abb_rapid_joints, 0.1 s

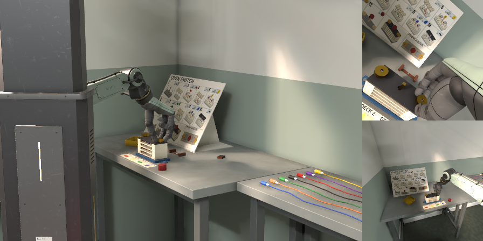R joints 37 -13 114 -10 -65 16, 404 -257 91, 1 0 -100, 62 -79 1, 16, tips 16 38 148, 31 70 149, 9 76 150, -13 50 70. Torso joints 783. Base. Camera -1644 -488 545, 98 7 -19, 7 -100 0
MoveAbsJ [36.7,-12.8,113.8,-9.8,-64.9,16.5], vmax, fine, tool0;
g_MoveTo 15.9;
Set_thumb [15.7,38.3,148.0];
Set_index [31.3,70.4,149.1];
Set_middle [9.1,76.1,150.3];
Set_ring [-13.3,49.6,69.9];
Set_torso [782.8];
Set_base [0.0,0.0,0.0];

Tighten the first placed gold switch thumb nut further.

MoveAbsJ [36.0,-12.8,114.0,-11.9,-65.7,19.8], vmax, fine, tool0;
g_MoveTo 0.5;
Set_thumb [25.7,78.1,130.1];
Set_index [27.9,54.2,142.3];
Set_middle [6.5,52.7,139.3];
Set_ring [-13.3,50.4,67.9];
